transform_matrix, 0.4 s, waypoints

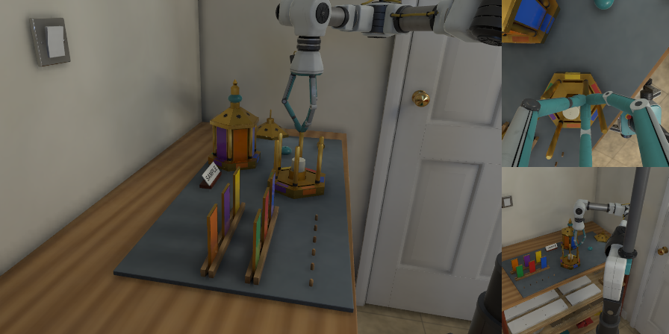R 344 -479 155, 1 0 -100, -79 61 -1, 0, tips 0 -4 200, 5 3 199, -5 3 199. Base. Camera 915 326 441, -42 -82 -38, -89 45 2
matrix: -0.611 -0.792 0.005 0.344 -0.792 0.611 -0.005 -0.479 0.000 -0.007 -1.000 0.155; gripper: 0.000; thumb: 0.000 -0.004 0.200; index: 0.005 0.003 0.199; middle: -0.005 0.003 0.199
base: 0.000 0.000 0.000

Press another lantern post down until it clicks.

matrix: -0.611 -0.791 -0.003 0.403 -0.791 0.611 -0.004 -0.488 0.005 0.000 -1.000 0.162; thumb: 0.000 -0.001 0.196; index: 0.000 0.000 0.196; middle: 0.000 0.000 0.196
base: 0.000 0.000 0.001
